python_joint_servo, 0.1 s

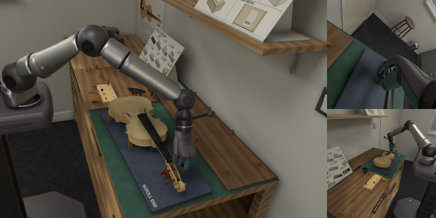R joints 36 60 7 59 -36 58 81, 563 -397 84, -5 22 -97, -13 -97 -22, 12, tips 15 34 124, 23 60 126, 6 61 125, -10 40 66, -21 39 60. Torso joints 707. Base. Camera 159 -1068 775, 36 78 -52, 92 -37 8
arm.servo_j([0.637, 1.040, 0.125, 1.036, -0.620, 1.019, 1.406])
arm.gripper.move(0.012)
arm.move_thumb(0.015, 0.034, 0.124)
arm.move_index(0.023, 0.060, 0.126)
arm.move_middle(0.006, 0.061, 0.125)
arm.move_ring(-0.010, 0.040, 0.066)
arm.move_little(-0.021, 0.039, 0.060)
torso.move(0.707)
base.move(0.000, 0.000, 0.000)

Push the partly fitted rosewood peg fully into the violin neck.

arm.gripper.move(0.014)
arm.move_thumb(0.015, 0.030, 0.124)
arm.move_index(0.023, 0.054, 0.125)
arm.move_middle(0.006, 0.064, 0.125)
